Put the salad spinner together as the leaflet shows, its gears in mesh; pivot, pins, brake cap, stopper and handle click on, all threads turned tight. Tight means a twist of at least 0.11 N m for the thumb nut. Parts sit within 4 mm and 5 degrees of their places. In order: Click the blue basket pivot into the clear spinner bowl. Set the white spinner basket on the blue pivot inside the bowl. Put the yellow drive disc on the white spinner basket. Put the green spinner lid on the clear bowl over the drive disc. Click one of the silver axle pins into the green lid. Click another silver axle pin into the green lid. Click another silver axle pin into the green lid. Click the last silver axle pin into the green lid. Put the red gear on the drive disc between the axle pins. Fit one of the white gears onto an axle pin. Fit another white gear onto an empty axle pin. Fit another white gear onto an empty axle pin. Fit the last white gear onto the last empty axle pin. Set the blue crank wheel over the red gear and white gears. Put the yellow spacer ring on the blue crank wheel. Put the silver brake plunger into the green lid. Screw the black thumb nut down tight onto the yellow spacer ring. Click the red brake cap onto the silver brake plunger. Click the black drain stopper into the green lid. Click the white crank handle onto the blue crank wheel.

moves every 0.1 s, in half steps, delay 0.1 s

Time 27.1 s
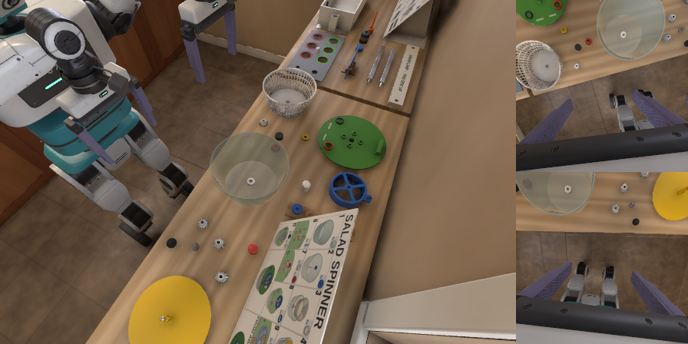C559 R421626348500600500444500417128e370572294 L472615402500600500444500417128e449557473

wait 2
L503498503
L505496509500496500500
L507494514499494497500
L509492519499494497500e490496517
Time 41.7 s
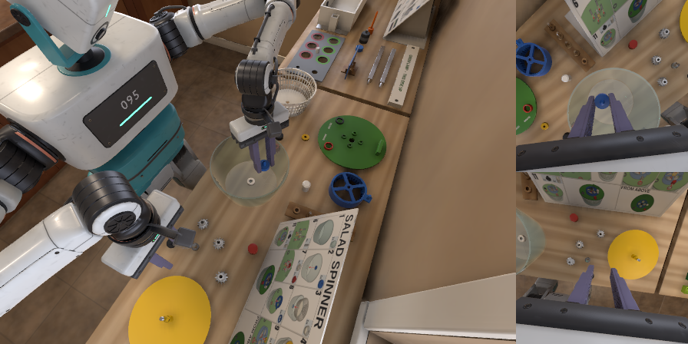C559 R453640283500600500455500411036e393586240 L499653345508599488415501447029e514582425

L457558531499490502500
L474552519e503516503
L490542508502498501500
L497528503
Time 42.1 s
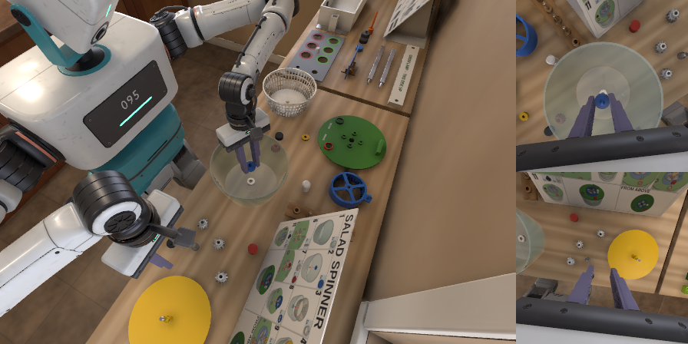C559 R453640283500600500455500411036e393586240 L492665350508599488418500443030e515585426

L500514500
L500504500
hold
L500500500
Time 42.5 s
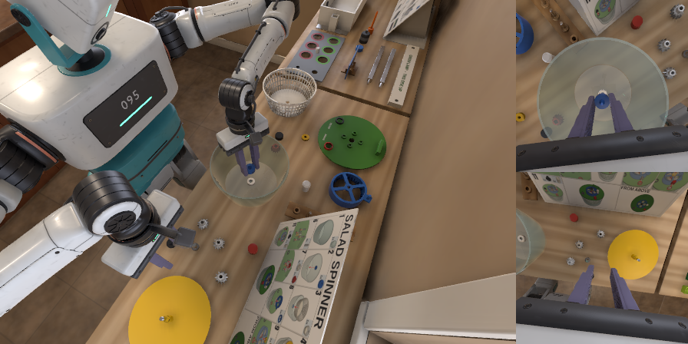C559 R453640283500600500455500411036e393586240 L492667350508599489418500443030e515586426

L500502500
L500514500
L501528498
L501540498
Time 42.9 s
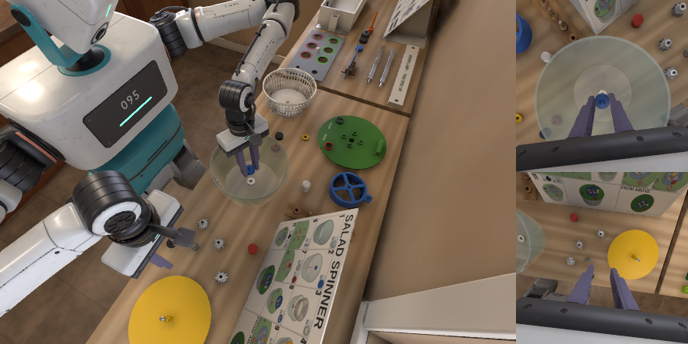C559 R453640283500600500455500411036e393586240 L492670350508599489418500443030e516588425

L500546500
L500546500
L500544500
L500534500
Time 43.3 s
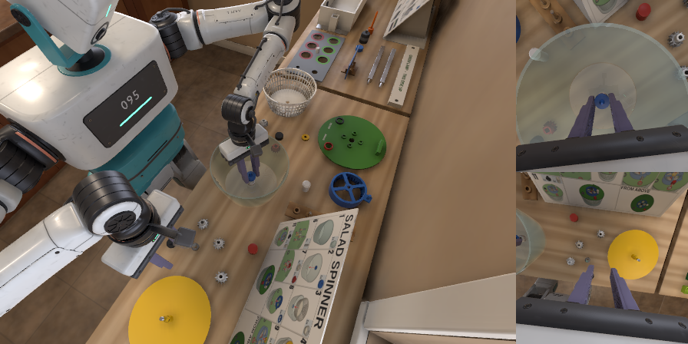C559 R453640283500600500455500411036e393586240 L492680350508599489418500443030e517594424

L500520500
L500510500
hold
hold
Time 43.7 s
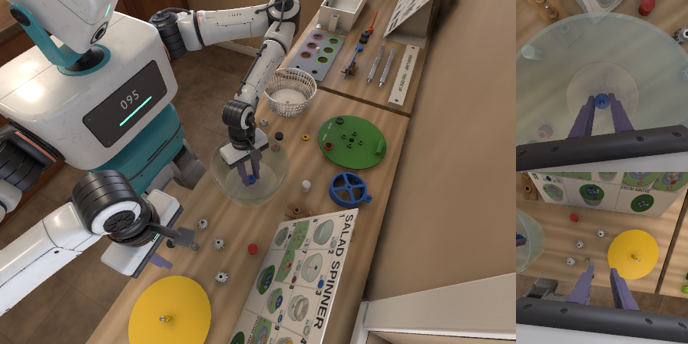C559 R453640283500600500455500411036e393586240 L492682350508599488418500443030e517595423

L500512500
L500518500e502504501
L500526500e502508496
L502524496e502508495
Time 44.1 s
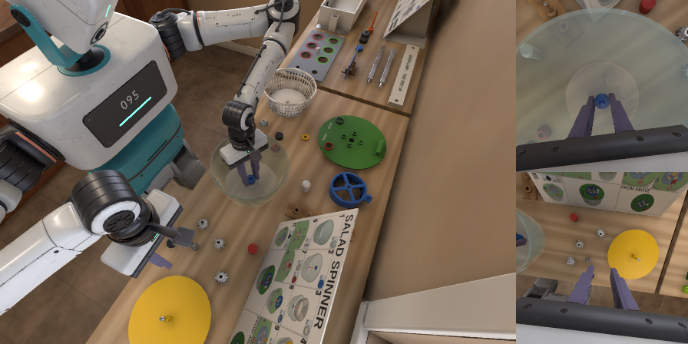C559 R453640283500600500455500411036e393586240 L492684350508599489418500443030e517596423

L501522498
L501528498
hold
L501526498
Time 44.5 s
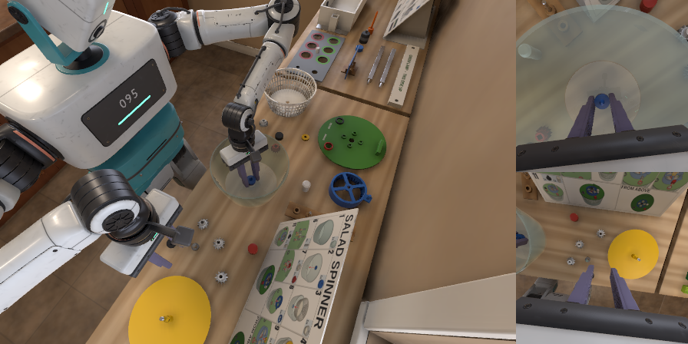C559 R453640283500600500455500411036e393586240 L492684350509599488418501443030e517595423

L501516498
L500504500
L500496500
L500490500
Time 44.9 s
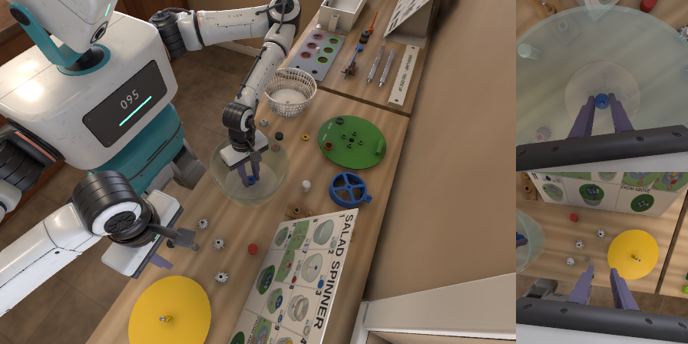C559 R453640283500600500455500411036e393586240 L492684350508599488418500443030e517595423

hold
L501492498
hold
hold
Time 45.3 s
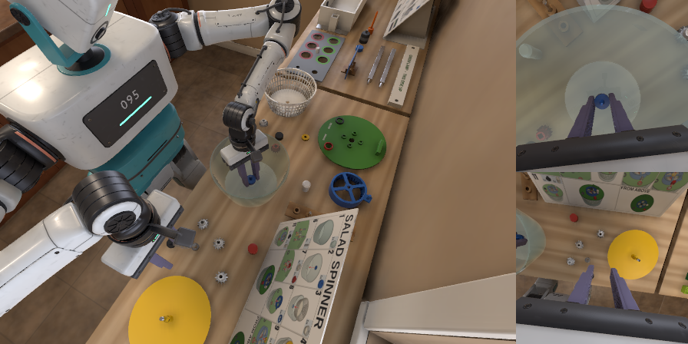C559 R453640283500600500455500411036e393586240 L492683350508599489418500443030e517595423

L500500500
L500506500500500500510
hold
hold
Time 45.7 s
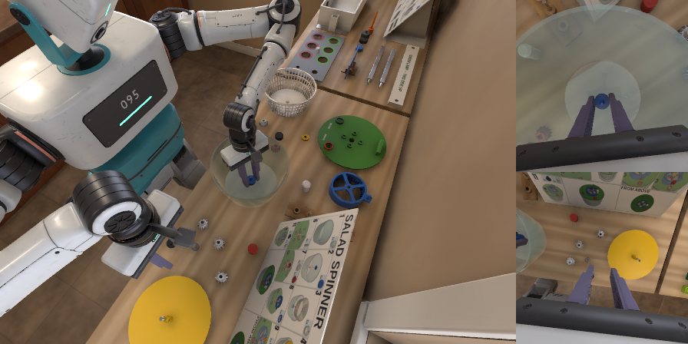C559 R453640283500600500455500411036e393586240 L492684350508599489418500443030e517596423

hold
hold
hold
R499500497 L499498502
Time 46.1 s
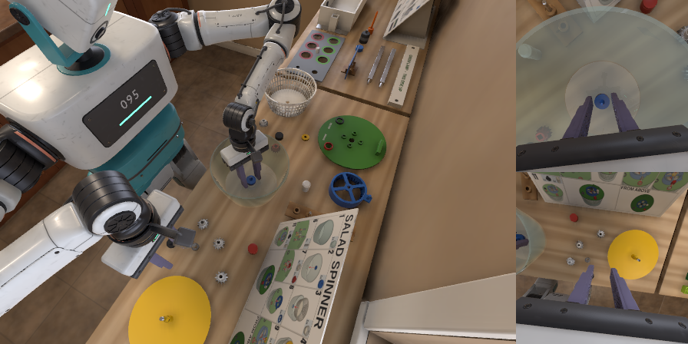C559 R453640283500600500455500411036e393586240 L492684350508599489418500443040e517595423

R496496480 L500480500
R490490460 L500458500500500500494
R478486442 L501432503
R466484430 L506412507e489450524
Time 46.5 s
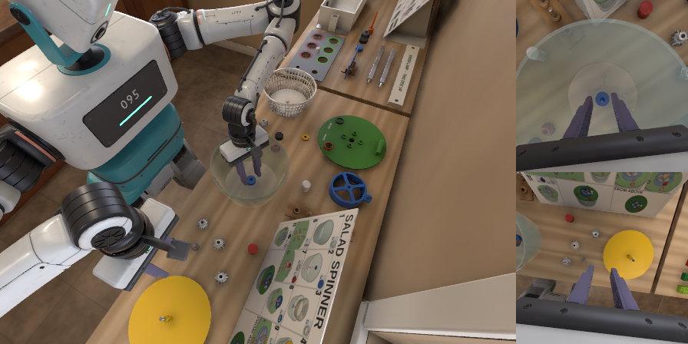C559 R451639277500600500455500411036e389586239 L493677350508599489418500443037e517593424

R460492438 L513410515502494501500
R460502453 L520416524504488500500
R471514472 L530428536507486499500
R484520486 L538438546507486499500
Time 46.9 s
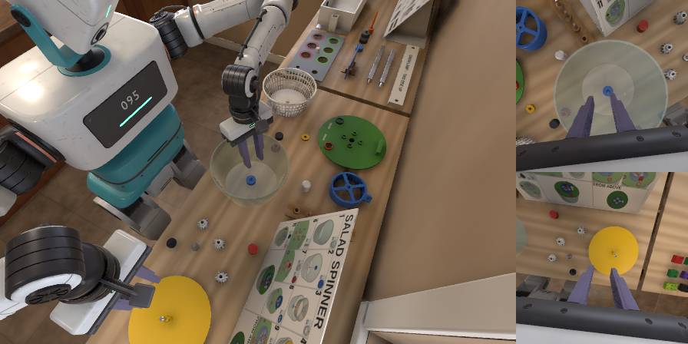C559 R443638265500600500455500411036e376590238 L496658354509599491421501439034e514583431

R495514496 L548452559507482499500
L554464571510480498500e482492560
L554478584512478499500e478498563
L552490594512476499500
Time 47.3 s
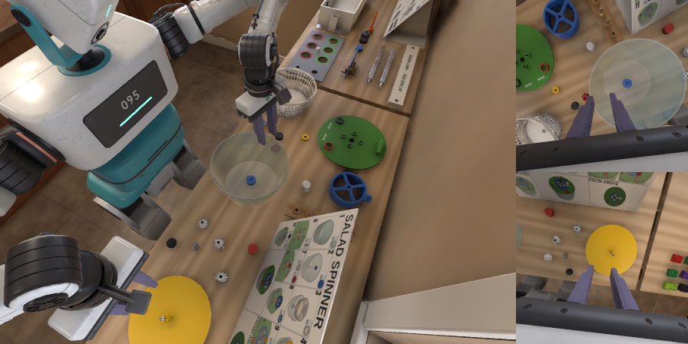C559 R442640264500600500455500411036e373592238 L508647371511599499432507427034e509581446

L544500601512476499500
L535508606512476499500
L524512606512478499500
L517516607511480501500
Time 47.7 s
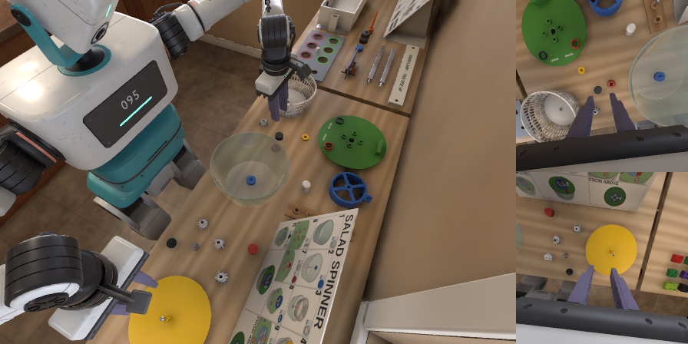C559 R442640264500600500455500411036e374592238 L516648391510599507445512417034e504585459

L510524603511482501500
L505532595509484500500
L504540574506488501500
L503542552504492500500
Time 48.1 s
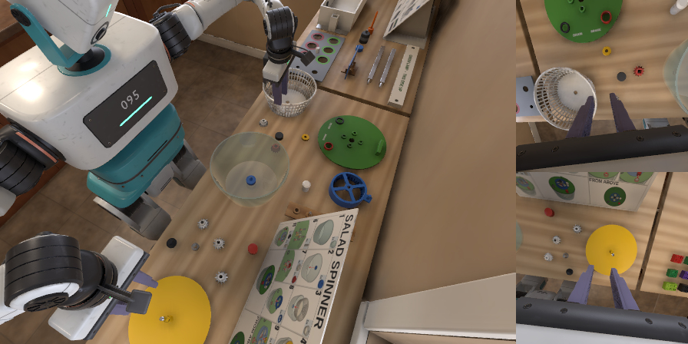C559 R442640264500600500455500411036e374592238 L518654413508599515456517412034e494594474

L501538527
L500528509
L499514502
hold
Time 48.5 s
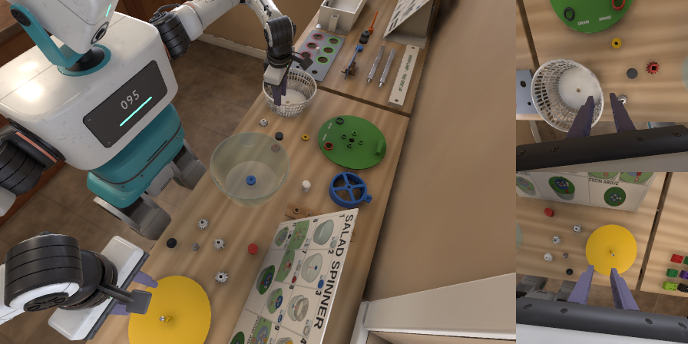C559 R442640264500600500455500411036e374592238 L518661418508598516458518411034e489599479

hold
L501500498
L502504501
L502516505
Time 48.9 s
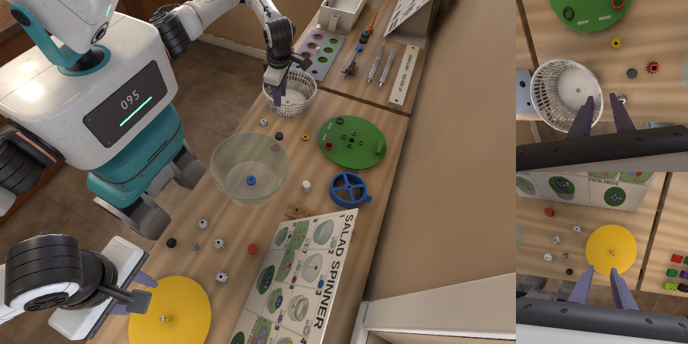C559 R442640264500600500455500411036e374592238 L518662418508598516458518411034e489599479

L501528507
L502532505
L501528503
hold
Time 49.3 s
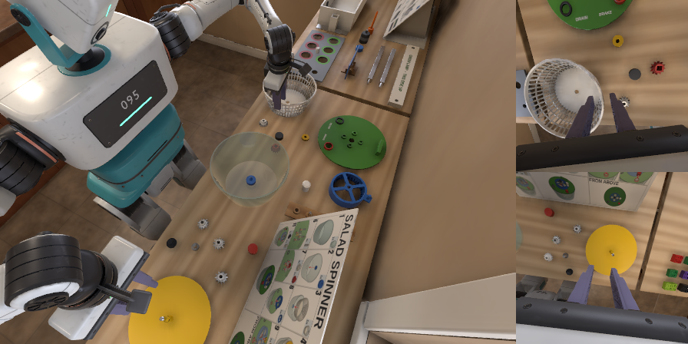C559 R442640264500600500455500411036e374592238 L519668420508598516458518411034e488600479

L500504500
hold
L500500500500500500466
hold
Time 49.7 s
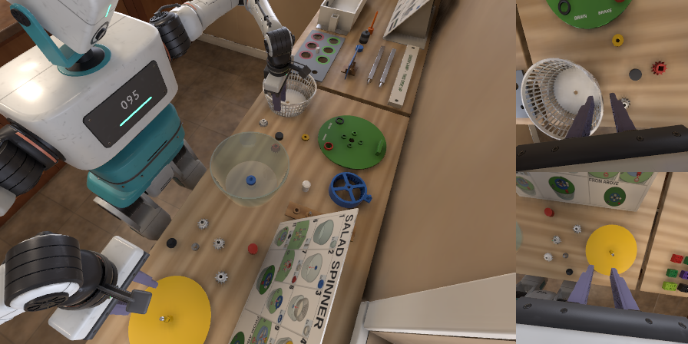C559 R442640264500600500455500411036e374592238 L519669419508598516458518411034e488600479

hold
hold
hold
hold
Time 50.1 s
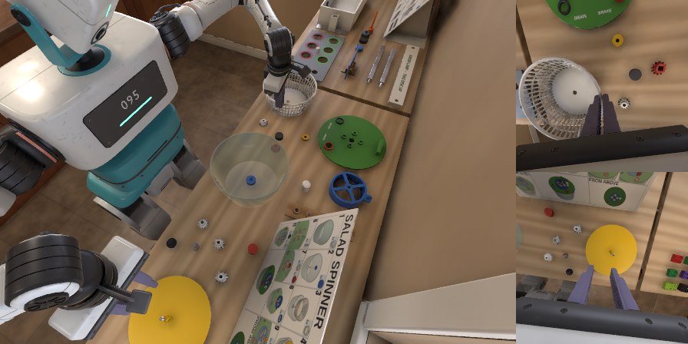C559 R442640264500600500455500411036e374592238 L519669419508598516458518411005e488601480

hold
hold
L500478500
L500456496
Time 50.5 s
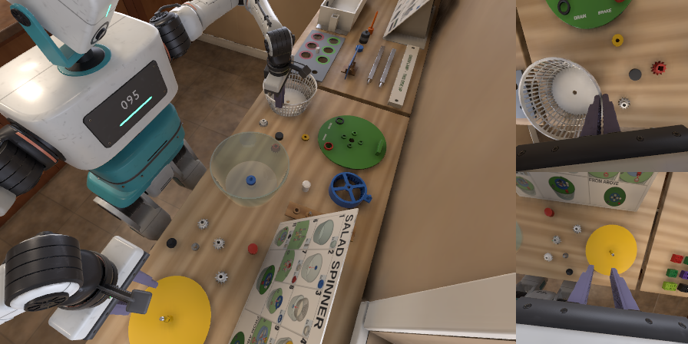C559 R442640264500600500455500411036e374592238 L519667420508598516458518411005e488600480

L497438483
L495426472502500501500e527470475
L494422455e536454464
L491426439500500500500
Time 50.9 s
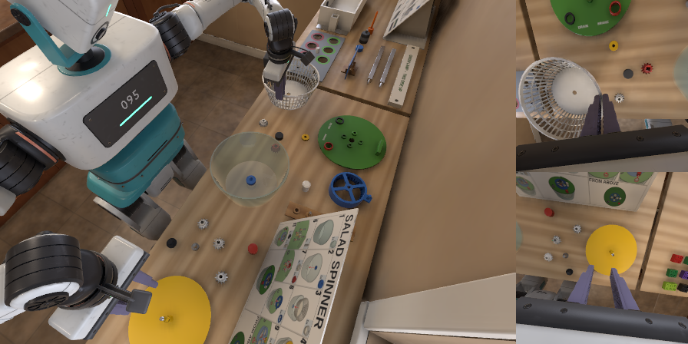C559 R442640264500600500455500411036e374592238 L518654415507598516458518411005e491597477

L488434424
L485442416497502501500
L482448410
L479454407497500501500e533444418
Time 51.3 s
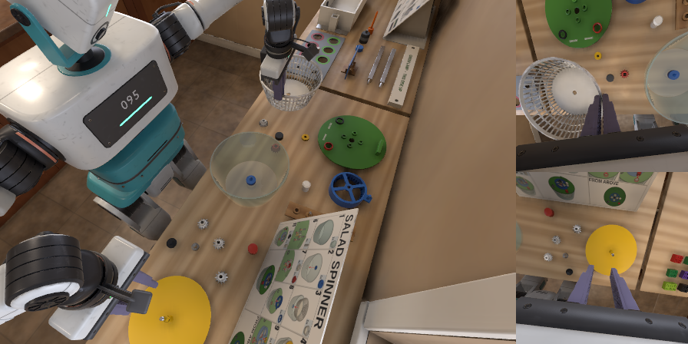C559 R442640264500600500455500411036e374591238 L515639398507599515458516411005e501585464

L476460403e527446416
L474464402498500499500e522452413
L469468404497500501500e516458413
L466472405497502501500e509464412
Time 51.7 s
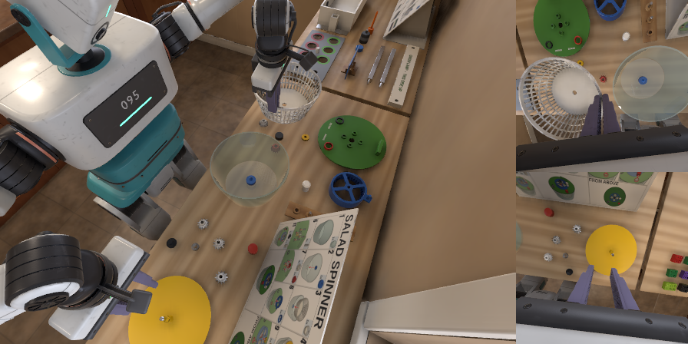C559 R442640264500600500455500411036e374592238 L508630373505599514458515410005e508571439

L462476406496502500500e503468411
L455480407e499470411
L450486411e494474412
L450496416497500501500e489482414
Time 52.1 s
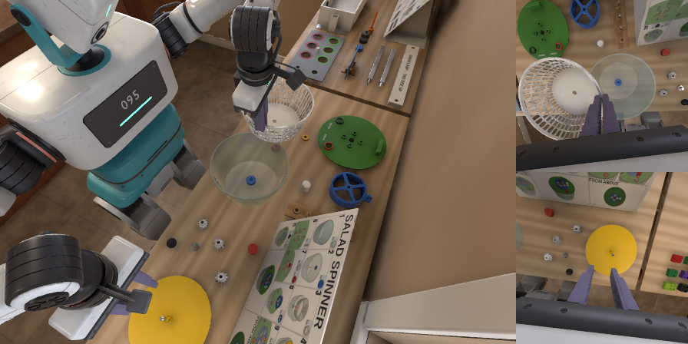C559 R442640264500600500455500411036e374591238 L499626355505599512457513410005e508566424

L451510420e487490422
L452520427
L458534439498500499500
L465546451
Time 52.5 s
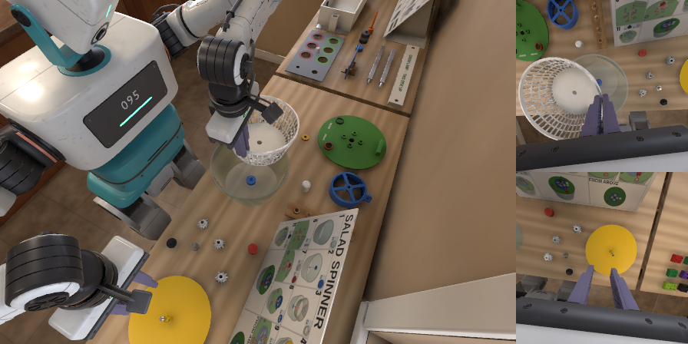C559 R442640264500600500455500411036e374592238 L487630336505599511458511410005e505564402

L473560463497500501500
L479570473
L488568483e503524473
L495560491e502518481
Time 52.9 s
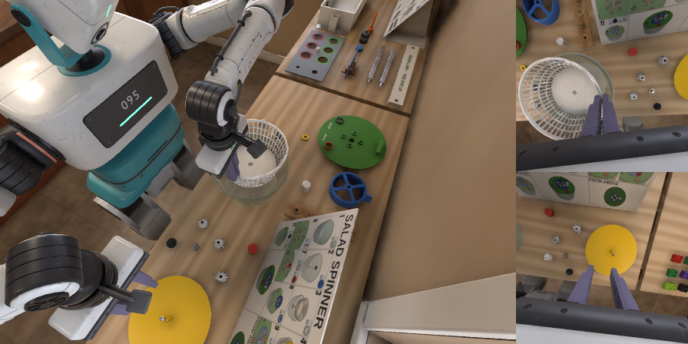C559 R442640264500600500455500411036e374592238 L482643330504600509458510410005e506568395

L497544497
L500530500
L502514501
L499502502
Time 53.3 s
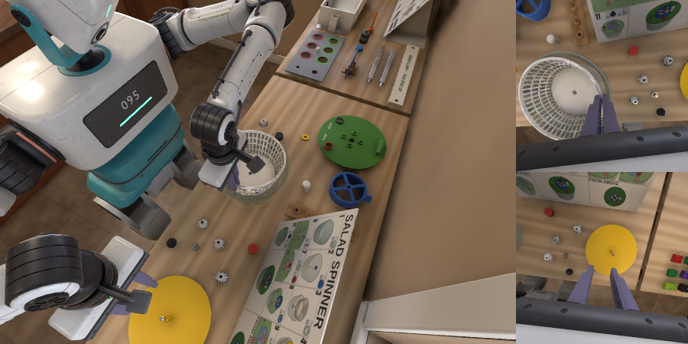C559 R442640264500600500455500411036e374592238 L482652329504600509457510410005e506572392

hold
hold
L502508501503500499500
L503518499
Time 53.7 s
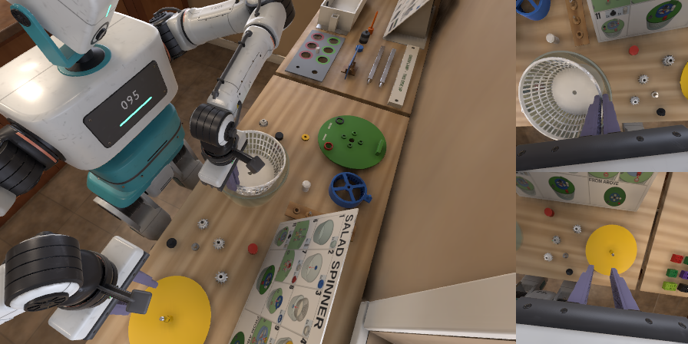C559 R442640264500600500455500411036e374592238 L482653330504599509458510410005e507573392

L501520498
L500520500
L499520502
L500520500
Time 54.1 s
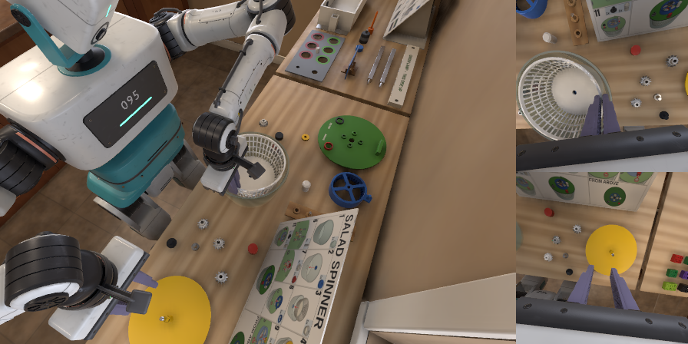C559 R442640264500600500455500411036e374592238 L482658329504599510458511410005e507575391

L500518500
L500516500
hold
hold
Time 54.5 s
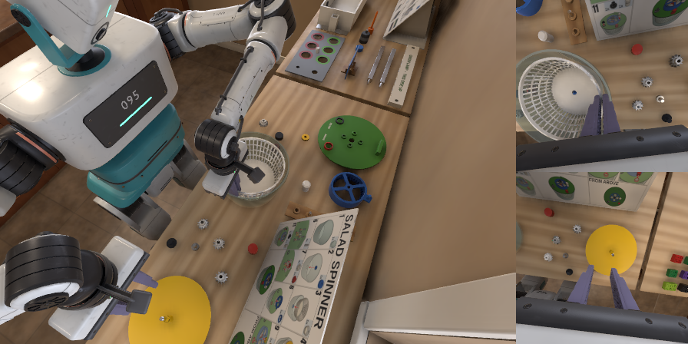C559 R442640264500600500455500411036e374592238 L482661329504599510457511410005e508577391

hold
hold
L503500503500500500510
L504500506500500500507
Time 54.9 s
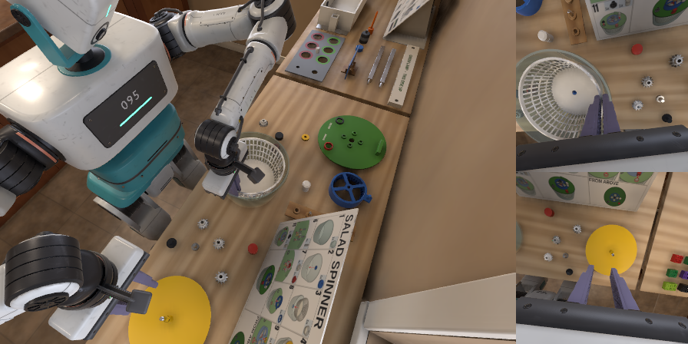C559 R442640264500600500455500411036e374592238 L482661329504599510457510410005e508577390

L502492505
L501484503
L500478500
R499502497 L499474497
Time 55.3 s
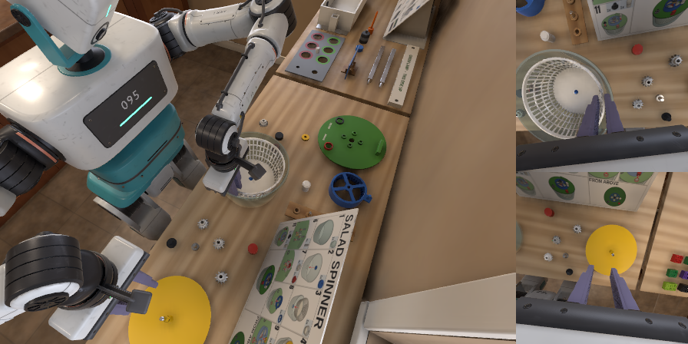C559 R442640264500600500455500411036e374592238 L482659330504600509458510410012e508576392

R499518488 L503468499
R498538479 L507466503500500500540
R499560469 L525468513499500497540e501480527
R498574462 L547472526497500497540e506480545
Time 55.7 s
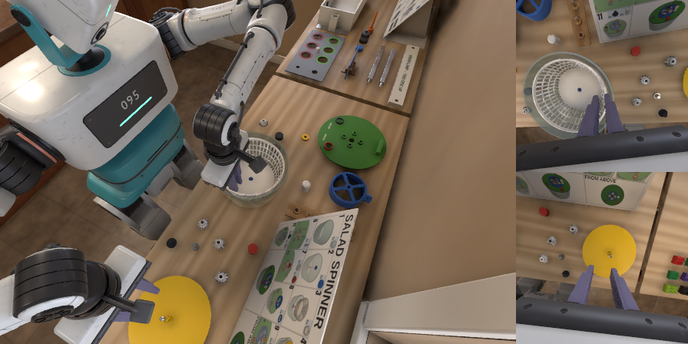C559 R441646260500600500455500411036e372593238 L484652331504599509458510410012e507574393

R500572467 L568476538495502496540
R499562478 L585478545494502493540
R501546489 L592482549493502490540
R500532496 L592484549493502490534
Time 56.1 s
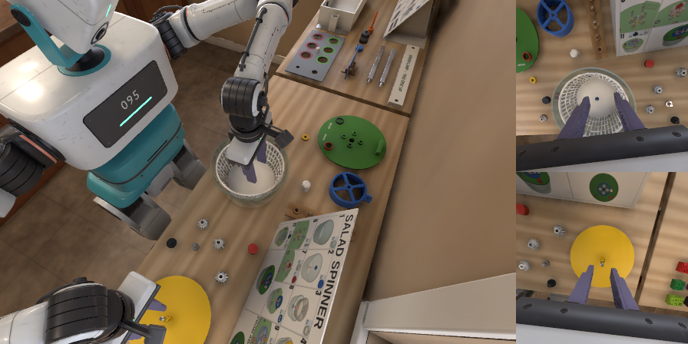C559 R441662254500600500455500411036e368599238 L503646341510599504457508410052e511572411

R498516499 L592484549493502490500
R499504502 L591484550492502490500e500506577
L591484550492502490500e496506575
L592484549492502490500e495512568
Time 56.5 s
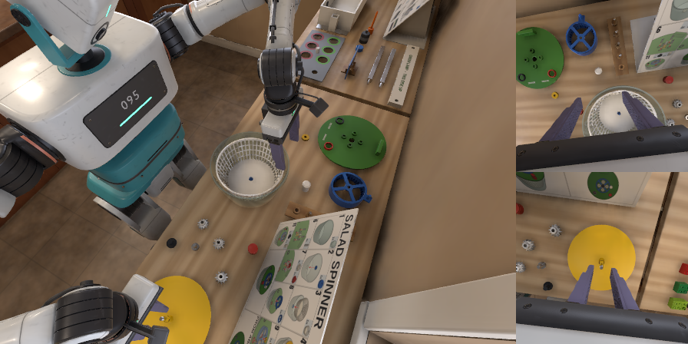C559 R441664254500600500455500411036e368600238 L523642352517599497456505410086e511574429

L592484549492502490500e493516563
L592484549492502490500e491518558
Re500492500 L592484549492502490500e492520551
L592486549492502490500e491516544
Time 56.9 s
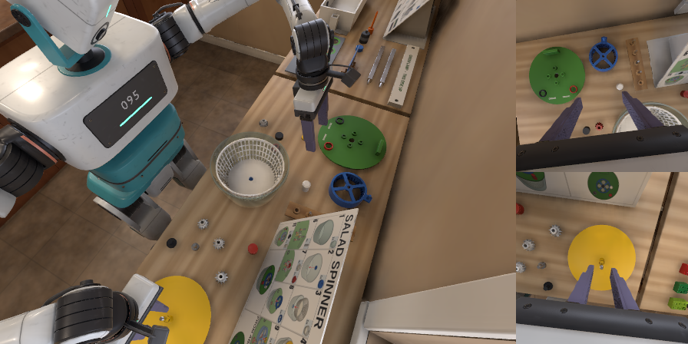C559 R441664254500600500455500411036e368600238 L542639361523597491454502411086e510577439

L589490547493500490500
L583492544495500491500
L571500537496502494500
L557506530495502496500
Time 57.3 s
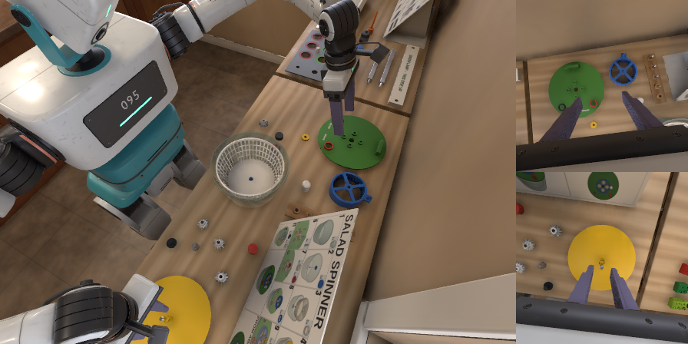C559 R441664254500600500455500411036e368599238 L561637371529595486454501411086e509581448

L537514519497500497500
L519516511
L507510503
hold
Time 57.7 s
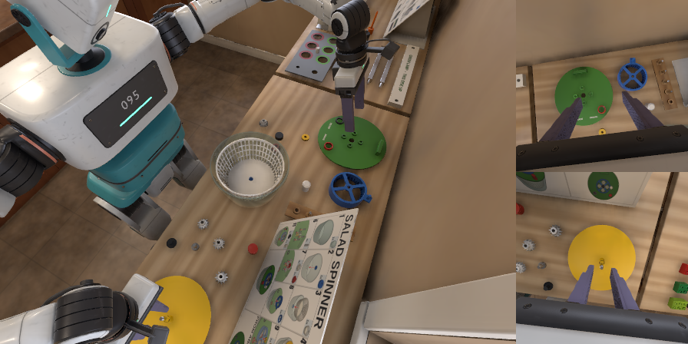C559 R441664254500600500455500411036e368599238 L568640375530594484453500412086e509584450

hold
hold
L500500500
R500510500
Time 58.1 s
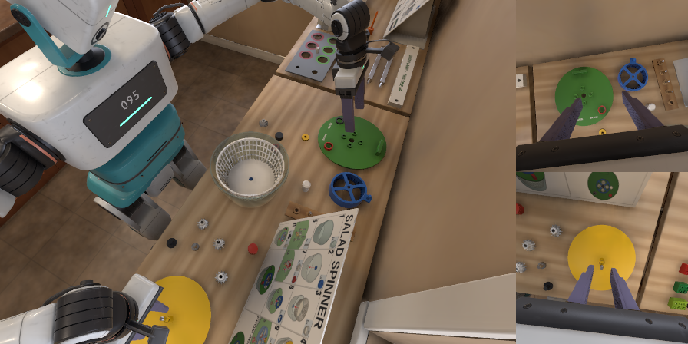C559 R441664254500600500455500411036e368599238 L568640375530594484453500412086e509584450

R503530499
R504548500
R503556499
R500550500
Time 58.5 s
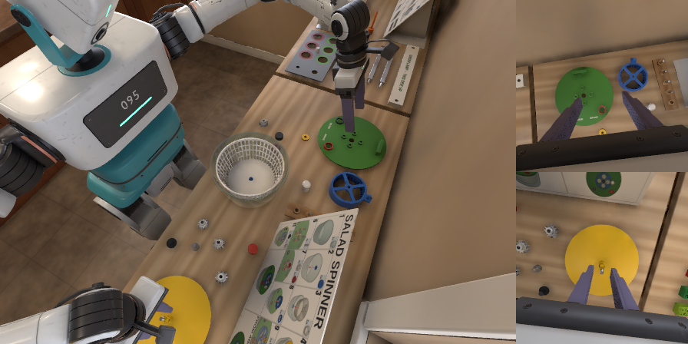C559 R442672254500600500455500411036e368601238 L568640375530594484453500412086e509584450

R500536500
R500522500
hold
hold
